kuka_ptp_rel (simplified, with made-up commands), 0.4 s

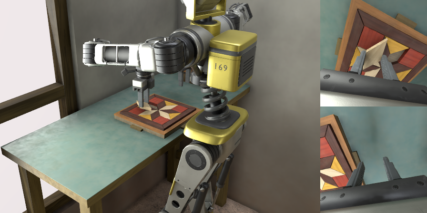R joints 87 82 -114 133 -110 71 -120, 280 -306 94, 0 0 -100, -9 -100 0, 46. L joints 82 4 -108 97 -100 74 -78, 336 -48 74, 0 1 -100, 11 -99 -1, 38. Torso joints 462. Base. Camera -510 1144 782, 48 -75 -45, -84 -54 1

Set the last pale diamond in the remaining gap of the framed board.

R: PTP_REL {A1 -0.04, A2 0.24, A3 0.03, A4 -0.08, A5 0.01, A6 -0.03, A7 -0.31}
L: PTP_REL {A1 -2.35, A2 -10.81, A3 0.16, A4 -11.87, A5 1.21, A6 0.02, A7 -10.62}
L: GRIP(28.0)
